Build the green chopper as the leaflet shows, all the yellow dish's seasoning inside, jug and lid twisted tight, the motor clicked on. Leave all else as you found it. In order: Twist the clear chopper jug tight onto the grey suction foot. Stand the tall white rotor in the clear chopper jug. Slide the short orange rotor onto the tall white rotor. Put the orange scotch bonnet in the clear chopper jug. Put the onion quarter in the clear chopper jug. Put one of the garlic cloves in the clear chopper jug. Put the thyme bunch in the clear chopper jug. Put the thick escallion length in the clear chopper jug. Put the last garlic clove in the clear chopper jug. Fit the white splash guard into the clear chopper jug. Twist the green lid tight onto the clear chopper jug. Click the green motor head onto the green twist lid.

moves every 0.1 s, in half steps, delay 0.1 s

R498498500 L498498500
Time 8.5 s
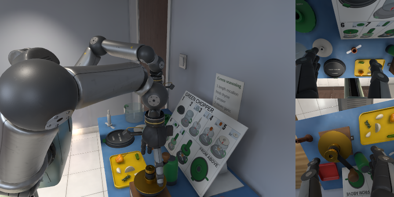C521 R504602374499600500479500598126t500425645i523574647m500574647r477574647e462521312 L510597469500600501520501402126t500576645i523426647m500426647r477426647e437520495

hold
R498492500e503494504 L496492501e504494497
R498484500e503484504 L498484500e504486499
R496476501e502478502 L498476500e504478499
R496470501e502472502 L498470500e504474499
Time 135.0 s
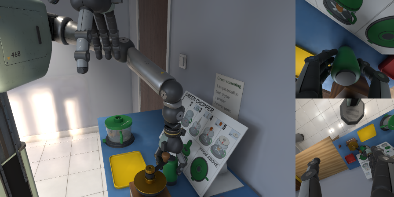C521 R474513347499600500510500600126t500425645i523574647m500574647r477574647e414431301 L522627399500600501572500430055t500539645i523475646m500467647r477474646e474519444

Li500505500r500499500
Li500505500
Li500501500
Lt500483497i500507498m500508499r500509498
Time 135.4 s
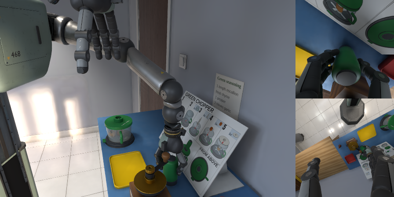C521 R474513347499600500510500600126t500425645i523574647m500574647r477574647e414431301 L522627399500600501572500430055t500540645i523478647m500467647r477474646e474519444

Lt500467490i500515494m500517496r500518495
Lt500456482i500522491m500523493r500523492
Lt500458483
Lt500458483i500522492m500525493r500524492
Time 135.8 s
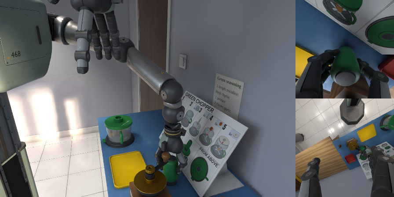C521 R474513347499600500510500600126t500425645i523574647m500574647r477574647e414431301 L522627399500600501572500430050t500536644i523480646m500469646r477476646e474519444

hold
L495496505
hold
hold
hold
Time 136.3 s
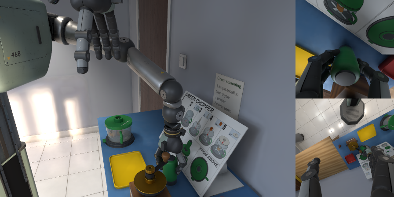C521 R474513347499600500510500600126t500425645i523574647m500574647r477574647e414431301 L522627400500600501572500430049t500536644i523480646m500469646r477476646e474519445

L496492503
L495486505
L488474514
L477462527
L462448546
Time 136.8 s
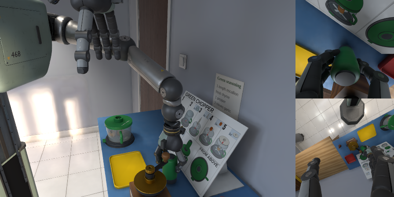C521 R474513347499600500510500600126t500425645i523574647m500574647r477574647e414431301 L521624400500600501572500430049t500536644i523480646m500469646r477476646e475517448

L449442563
L437442577e509460612
L431444584e498460616
L425444590e488464618
